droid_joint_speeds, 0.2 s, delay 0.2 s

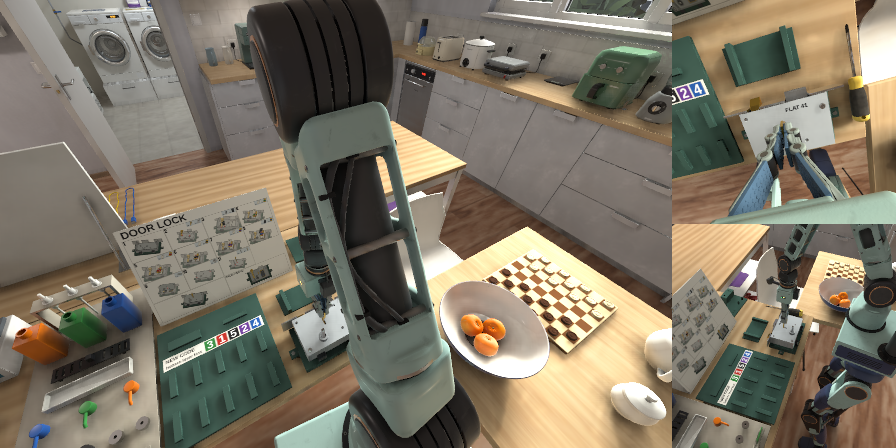R joints -11 26 -12 136 17 20 -23, 350 1 111, -3 1 -100, 12 -99 -1, 3. Torso joints 430. Base. Camera -4 105 771, 67 -27 -69, -37 -93 0

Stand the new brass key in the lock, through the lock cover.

[0.03, 0.00, 0.01, -0.01, 0.00, 0.02, -0.03, 1.00, 0.000, 0.000, 0.000, 0.00]
